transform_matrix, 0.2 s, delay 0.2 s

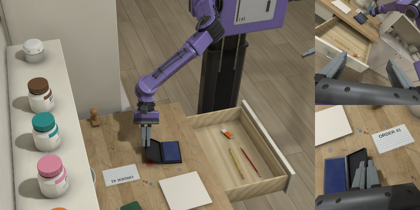R 575 -634 200, 59 -18 -79, -20 -98 7, 7. L 498 77 364, -7 -91 -40, -90 -11 42, 94. Camera 1687 -931 1390, -72 22 -66, 28 96 1
right matrix: 0.781 -0.196 0.593 0.575 -0.111 -0.978 -0.177 -0.634 0.615 0.072 -0.785 0.200; gripper: 0.007
left matrix: 0.431 -0.900 -0.071 0.498 -0.390 -0.115 -0.914 0.077 0.814 0.421 -0.400 0.364; gripper: 0.094

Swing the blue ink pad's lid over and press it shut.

right matrix: 0.819 -0.183 0.544 0.587 0.077 -0.905 -0.419 -0.576 0.569 0.385 -0.726 0.233; gripper: 0.008
left matrix: 0.431 -0.900 -0.070 0.498 -0.389 -0.115 -0.914 0.077 0.814 0.421 -0.400 0.364
